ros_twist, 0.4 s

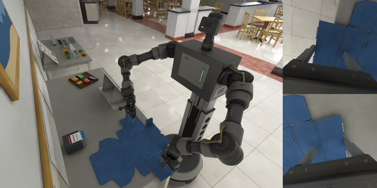R 462 -246 808, 10 3 -99, 1 -100 -3, 92. L 460 239 807, 10 -4 -99, 1 -100 4, 92. Base. Camera 866 530 1764, -44 -66 -62, -84 54 3

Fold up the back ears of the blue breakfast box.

right_twist: {linear: {x: -0.002, y: 0.057, z: 0.080}, angular: {x: 0.00, y: 0.00, z: 0.00}}
right_gripper: {position: 0.090}
left_twist: {linear: {x: 0.001, y: -0.056, z: 0.078}, angular: {x: 0.00, y: 0.00, z: 0.00}}
left_gripper: {position: 0.090}
cmd_vel: {linear: {x: 0.000, y: 0.000}, angular: {z: 0.000}}
